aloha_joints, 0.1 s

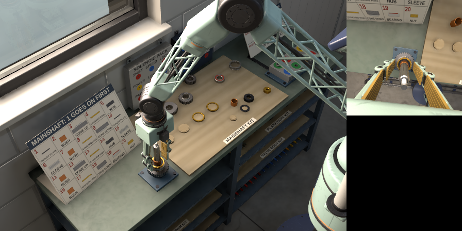R joints -39 44 108 0 28 39, 610 468 107, 0 0 -100, 0 -100 0, 70. Torso joints 153. Camera -238 1136 1531, 50 -45 -74, -68 -73 -2
[-0.679, 0.766, 1.883, 0.000, 0.491, 0.677, 0.40, 0.153]

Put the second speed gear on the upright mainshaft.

[-0.679, 0.752, 1.883, 0.000, 0.504, 0.677, 0.54, 0.153]
